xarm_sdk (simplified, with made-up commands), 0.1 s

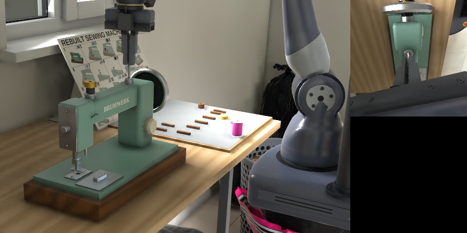R 484 162 283, 0 1 -100, -97 -25 0, 5. Base. Camera -222 1313 558, 43 -85 -29, -89 -46 4
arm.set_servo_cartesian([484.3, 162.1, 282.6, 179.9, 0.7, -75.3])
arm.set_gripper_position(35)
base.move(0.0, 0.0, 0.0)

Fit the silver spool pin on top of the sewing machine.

arm.set_servo_cartesian([484.1, 162.6, 283.0, 179.9, 0.6, -74.9])
arm.set_gripper_position(112)
